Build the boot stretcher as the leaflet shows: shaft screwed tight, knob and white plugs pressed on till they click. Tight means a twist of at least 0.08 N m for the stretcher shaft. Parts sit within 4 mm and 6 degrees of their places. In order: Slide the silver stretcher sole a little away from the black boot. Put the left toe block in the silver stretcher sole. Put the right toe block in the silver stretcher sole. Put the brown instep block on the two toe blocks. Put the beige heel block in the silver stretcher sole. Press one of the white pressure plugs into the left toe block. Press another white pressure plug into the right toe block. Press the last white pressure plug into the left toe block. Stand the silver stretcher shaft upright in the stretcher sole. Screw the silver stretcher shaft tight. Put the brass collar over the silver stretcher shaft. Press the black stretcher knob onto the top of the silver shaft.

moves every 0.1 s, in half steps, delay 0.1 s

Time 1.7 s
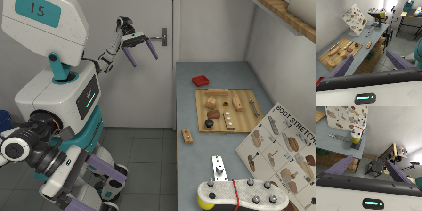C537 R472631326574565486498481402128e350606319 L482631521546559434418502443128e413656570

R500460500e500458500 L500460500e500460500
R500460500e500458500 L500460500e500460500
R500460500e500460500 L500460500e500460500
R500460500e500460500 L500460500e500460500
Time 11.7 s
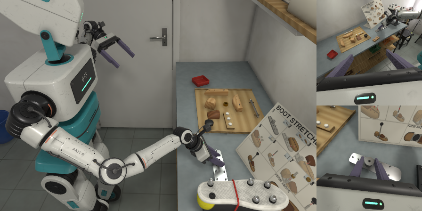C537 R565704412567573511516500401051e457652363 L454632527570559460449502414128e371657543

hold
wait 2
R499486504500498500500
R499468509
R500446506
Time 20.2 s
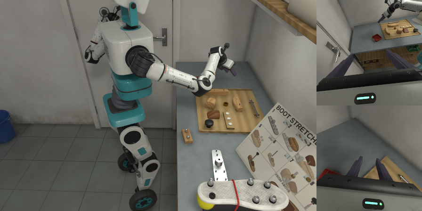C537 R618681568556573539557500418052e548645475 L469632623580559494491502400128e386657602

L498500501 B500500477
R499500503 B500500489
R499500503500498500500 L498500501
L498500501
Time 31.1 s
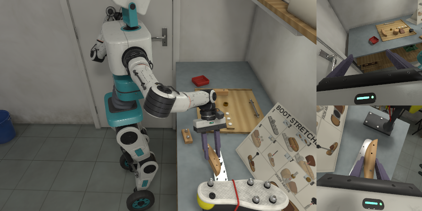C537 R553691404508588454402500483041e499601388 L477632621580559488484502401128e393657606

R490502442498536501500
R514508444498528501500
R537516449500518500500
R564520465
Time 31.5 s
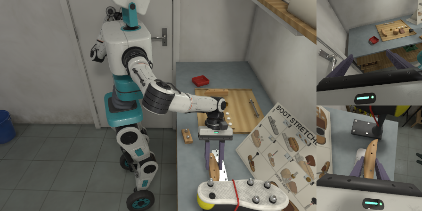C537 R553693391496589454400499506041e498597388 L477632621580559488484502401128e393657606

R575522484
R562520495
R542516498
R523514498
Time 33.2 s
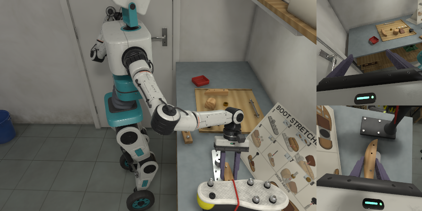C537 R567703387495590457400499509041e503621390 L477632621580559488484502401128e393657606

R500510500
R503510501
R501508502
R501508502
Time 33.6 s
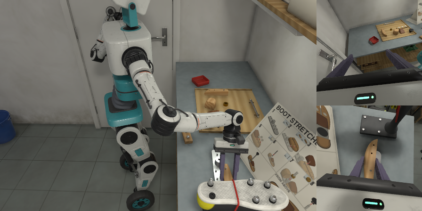C537 R567705387495590456400499509041e503622391 L477632621580559488484502401128e393657606

R501508502
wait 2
R500504500502502499514
R500504500502502499509
hold
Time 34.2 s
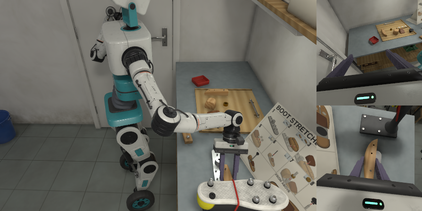C537 R567706387495590456400499509041e503623391 L477632621580559488484502401128e393657606

hold
hold
R500500500
R500498500
hold
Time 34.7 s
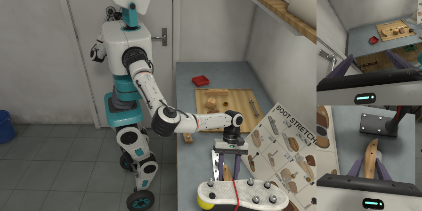C537 R567706387495590457400499510050e503624391 L477632621580559488484502401128e393657606

hold
R502486512
R502472525
R505460538
R505454551
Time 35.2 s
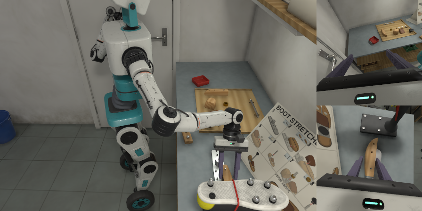C537 R567703390495590457401500510050e504623391 L477632621580559488484502401128e393657606

R513456572504500499500
R517464589508500499496
R521476601515500499500
R523486606519500500494e539536533
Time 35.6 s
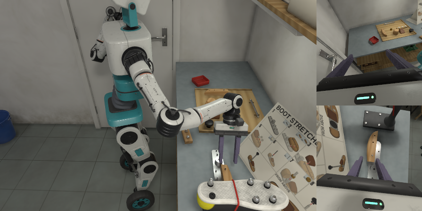C537 R570694405496591459400500510050e508628394 L477632621580559488484502401128e393657606

R523492606521500499500e543518531
R525492606521500499500e545506531
R526492608521500499500e542502529
R524492608520500497495e542506534
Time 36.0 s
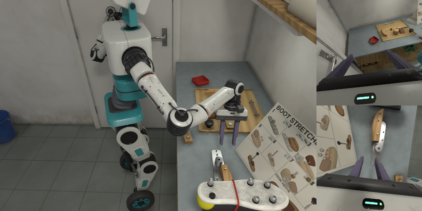C537 R575691428497596473400499510044e517633401 L477632621580559488484502401128e393657606

R523492606520500497500e541508536
R525492606521500499500e541506538
R526492608521500499500
R526492608522500496495
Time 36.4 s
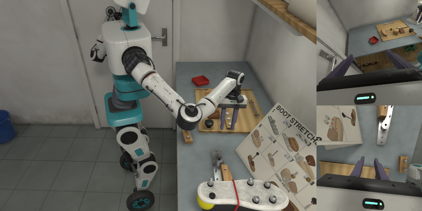C537 R580690451498599487400499510039e527635410 L477632621580559488484502401128e393657606

R523490606522500496500
R523490606520500497500
R526490608520500497500
R526490608520500497496
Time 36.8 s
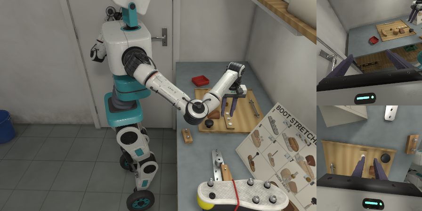C537 R585687475500600503400499510034e534639421 L477632621580559488484502401128e393657606

R523490606520500497500
R524490608520500497497
R526490608520500497500
R526488608520500497500
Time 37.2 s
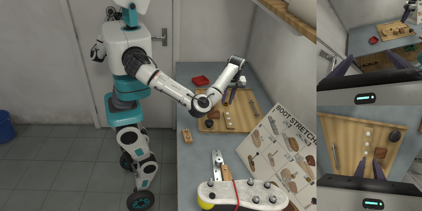C537 R590685498501598517400499509027e541641434 L477632621580559488484502401128e393657606

R523490606522500496500
R525494606522500496500
R525498606516500497500
R524502604511500496503
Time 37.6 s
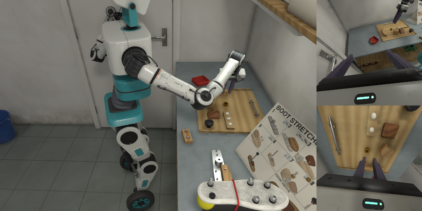C537 R596683522502595532400499509027e544642448 L477632621580559488484502401128e393657606

R523504600509500497500
R521508590508500497500
R516508569506500498500
R510506547504500499503
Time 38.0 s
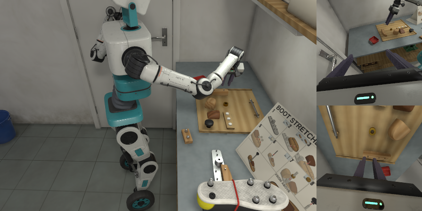C537 R600684543503592539400499509027e547639465 L477632621580559488484502401128e393657606

R506504521501500497495
hold
R502500499
hold
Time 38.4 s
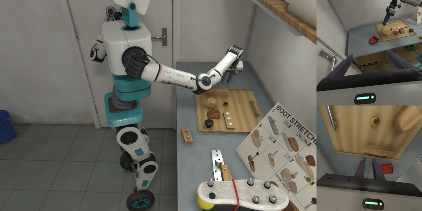C537 R602685550504592540400500509025e547638470 L477632621580559488484502401128e393657606

hold
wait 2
R499500498
R499502498
hold
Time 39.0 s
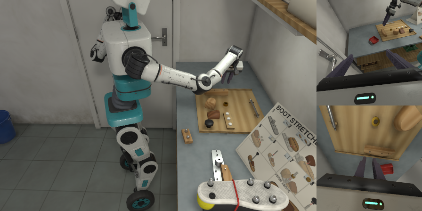C537 R602685550504592540400501509025e547638470 L477632621580559488484502401128e393657606

hold
hold
R501512502501502502500
R501526504
R502536506
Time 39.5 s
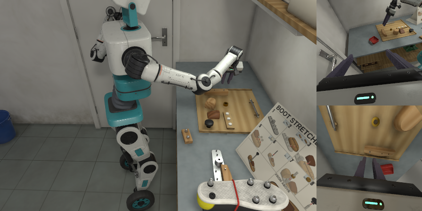C537 R602686550504592540400500509025e547638470 L477632621580559488484502401128e393657606

R502540506
R499538504
R499534504
R501530504
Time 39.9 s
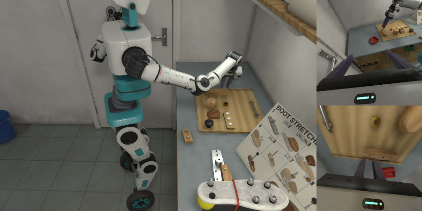C537 R602694551503592540400499510025e546641472 L477632621580559488484502401128e393657606

R501526502
R501514502
R500504500
R500502500
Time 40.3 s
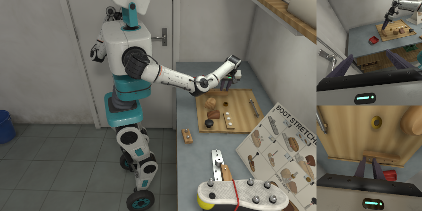C537 R602699551503591540400500510025e545642473 L477632621580559488484502401128e393657606

R500502500500500500475
hold
hold
hold
hold
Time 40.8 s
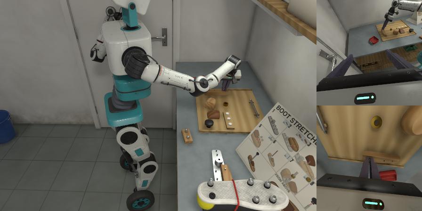C537 R602699551504591540400500509005e545642473 L477632621580559488484502401128e393657606

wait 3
R500484500
R498462494500498500500
R494438479502488499500
R485430457501478502500
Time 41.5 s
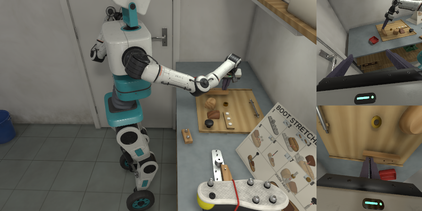C537 R602696551504592540400500509005e545641472 L477632621580559488484502401128e393657606

R478438433501472502500
R472454416500470500500
R468472403500468500500
R466484398501464502500e489508427
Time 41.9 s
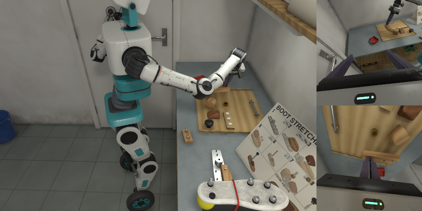C537 R598683538497591540400501490005e547639460 L477632621580559488484502401128e393657606

R464492394499464503500
R464494394499466503500
R464494394501468502500
R465496391501468502500
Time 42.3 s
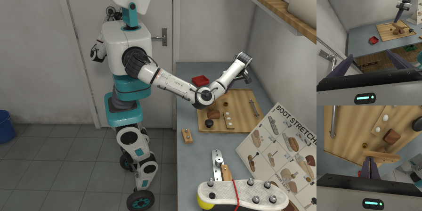C537 R591681515487592538406501466005e544640443 L477632621580559488484502401128e393657606

R465496391499468503500e478480425
R465496391499468503500e478470427
R465494391499468503500e474462427
R465494391501468502500e472466434
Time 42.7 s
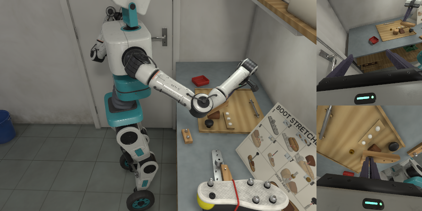C537 R583680492478591534417500444005e539637427 L477632621580559488484502401128e393657606

R466494393500468500500e469464437
R466496393498468501500e467466444
R468494392498468501500e467468450
R468494392501468502500e466464453
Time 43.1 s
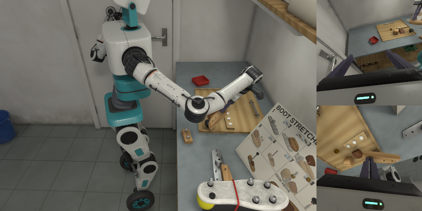C537 R576679468470592527433500426005e532629412 L477632621580559488484502401128e393657606

R467494391501468502500
R467494391500468500500
R466496393498468501500
R468496392498468501500
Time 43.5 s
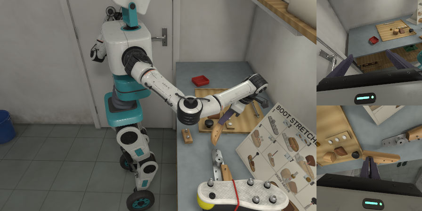C537 R569678444464591520452501412005e524622402 L477632621580559488484502401128e393657606

R468502392498466501500
R470510392498466501500
R471522396498472501500
R471536402500480500500
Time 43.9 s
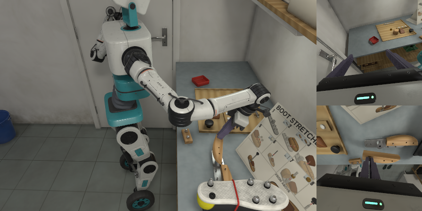C537 R562678421461591510476500403005e516618396 L477632621580559488484502401128e393657606

R474548414500486500500
R478550427498488501500
R486542450498490501500
R493530469497494499500
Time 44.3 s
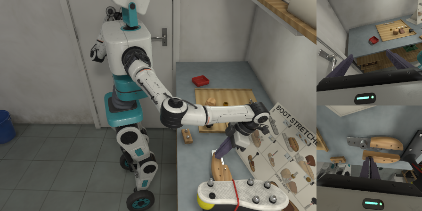C537 R557688402459591505488500401005e510616393 L477632621580559488484502401128e393657606

R497522484
R497520492500498500500
R499512498
R500504500
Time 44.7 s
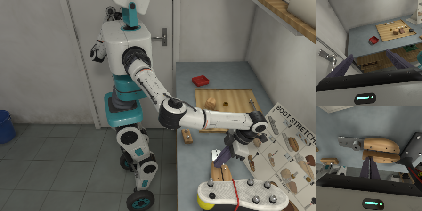C537 R556693397460591504491500400005e509617392 L477632621580559488484502401128e393657606

hold
hold
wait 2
R504502501
R506506500497502499500
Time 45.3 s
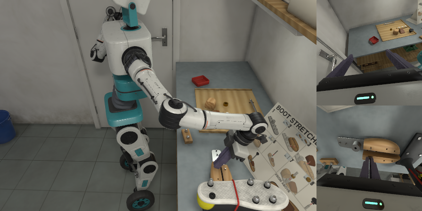C537 R556694397460591504491500400005e509617392 L477632621580559488484502401128e393657606

R506508500
R503510501
R502510499
R500510500
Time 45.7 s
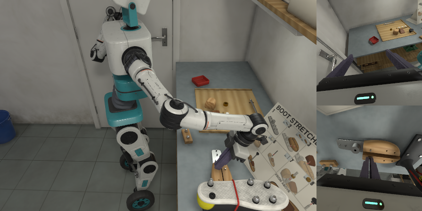C537 R557696397460592503490499400005e510618393 L477632621580559488484502401128e393657606

R500510500
R500510500
R500512500
R500510500
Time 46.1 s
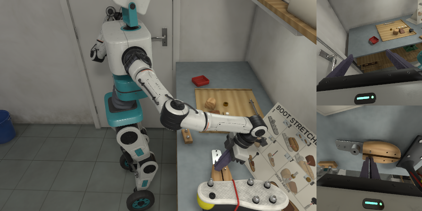C537 R557699397460592503490499400005e511619393 L477632621580559488484502401128e393657606

R500506500
hold
hold
R500502500
R500502500500500500515
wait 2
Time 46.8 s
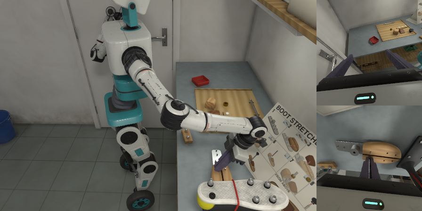C537 R557699397460592503490499400005e511619394 L477632621580559488484502401128e393657606

hold
hold
hold
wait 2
R501484502
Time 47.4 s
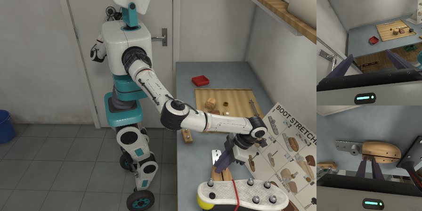C537 R557699397460592503490499400020e511619394 L477632621580559488484502401128e393657606

R503468509499500498504
R517464534500500494500
R530470561500500487509
R542476581498500484500
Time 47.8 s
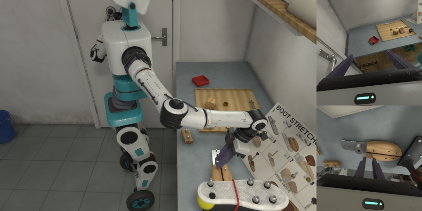C537 R559693402463593503490499400029e510617393 L477632621580559488484502401128e393657606

R545480590498500482505
R544482595500498481500
R544480595500498481505
R541484598500500481500
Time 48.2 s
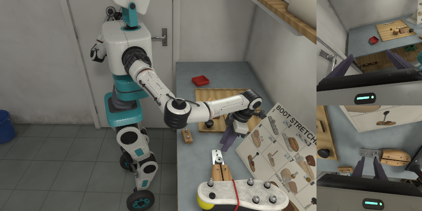C537 R568689422477597501491499400039e513619395 L477632621580559488484502401128e393657606

R539488598500500481505
R534492601500500481500e531512523
R528494603499500479505
R522498603499500479500
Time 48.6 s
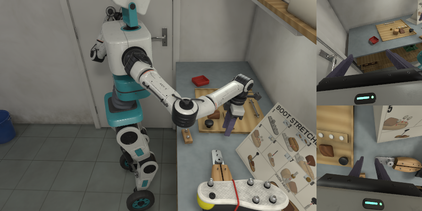C537 R576686444491600500491499400049e520622400 L477632621580559488484502401128e393657606

R515504603499498479505
R509508603500498481500
R505512604500500481505
R503514603500500481500
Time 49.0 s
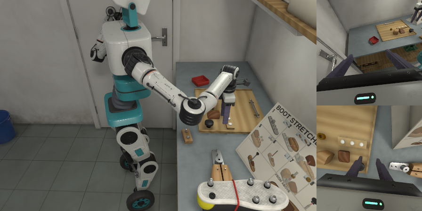C537 R579687466506600499491499400059e528627407 L477632621580559488484502401128e393657606

R500516602500498481504
R499516598500498481500
R499514592500500481500
R500510570499500485500
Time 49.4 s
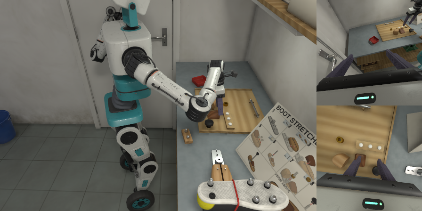C537 R579691488520598498492499400063e536634419 L477632621580559488484502401128e393657606

R500506547501500491500
R500504523
R498502507499500498505
R500500500500500500500
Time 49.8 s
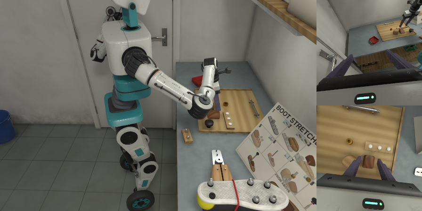C537 R579692497526597498491500400063e539637427 L477632621580559488484502401128e393657606

hold
hold
R499502498500500500497
hold
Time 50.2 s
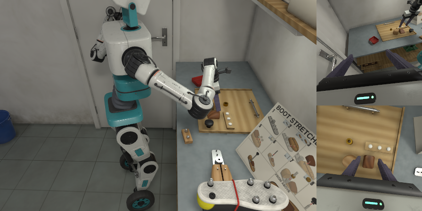C537 R579692497526597498492500400068e539637427 L477632621580559488484502401128e393657606

R500500500
hold
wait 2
R502516499
R501532497
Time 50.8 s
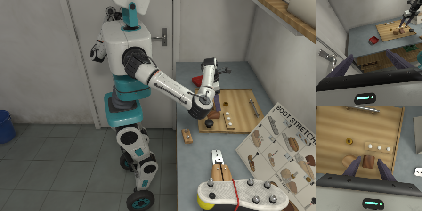C537 R579692497526597498492500400065e539637427 L477632621580559488484502401128e393657606

R501540497
R504540499
R502540499
R502538499
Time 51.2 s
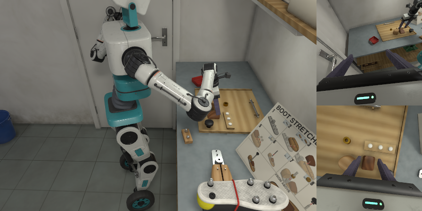C537 R580700496526597498491500400065e538640427 L477632621580559488484502401128e393657606

R503534501
R502528499
R502516499
hold
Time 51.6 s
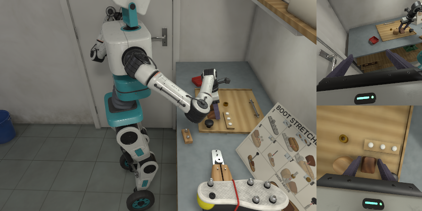C537 R580707496526597498491500400065e536643427 L477632621580559488484502401128e393657606

hold
R500500500500500500460
R500500500500500500460
R500500500500500500460
hold
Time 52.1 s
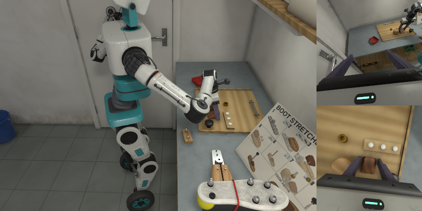C537 R580708496526597498492500400063e536643427 L477632621580559488484502401128e393657606

R500500500500500500460
R500500500500500500490
R500500500500500500490
R500500500500500500490
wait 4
R500480500
R500458500
R500430500
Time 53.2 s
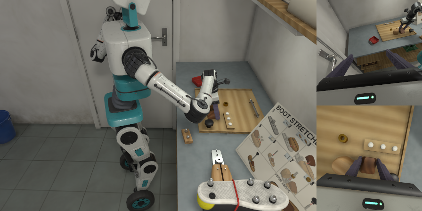C537 R580706496526597498492500400057e536642427 L477632621580559488484502401128e393657606

R500410500
R500400500
R500404500
R500426500
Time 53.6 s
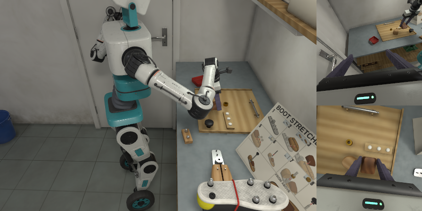C537 R580688496526597498492500400057e539636427 L477632621580559488484502401128e393657606

R500450500
R500474500
hold
hold
